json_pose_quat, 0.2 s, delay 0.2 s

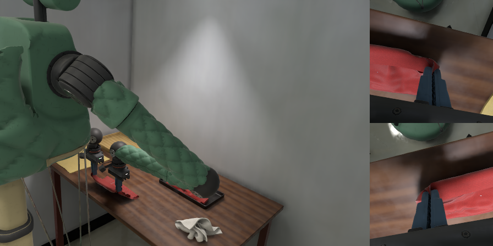R 386 -2 76, 0 0 -100, -1 100 0, 2. L 383 205 76, 0 0 -100, -1 100 0, 2. Base. Camera -443 -1088 957, 71 60 -35, 67 -74 9
{"right": {"position": [0.386, -0.002, 0.076], "rotation": [0.000, 0.004, -1.000, 0.000], "gripper": 0.002}, "left": {"position": [0.383, 0.205, 0.076], "rotation": [0.001, -0.006, 1.000, 0.000], "gripper": 0.002}, "base": [0.000, 0.000, 0.000]}

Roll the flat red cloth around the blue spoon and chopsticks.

{"right": {"position": [0.413, -0.003, 0.094], "rotation": [0.000, 0.004, -1.000, 0.002], "gripper": 0.003}, "left": {"position": [0.410, 0.205, 0.094], "rotation": [0.000, -0.005, 1.000, 0.002], "gripper": 0.003}}
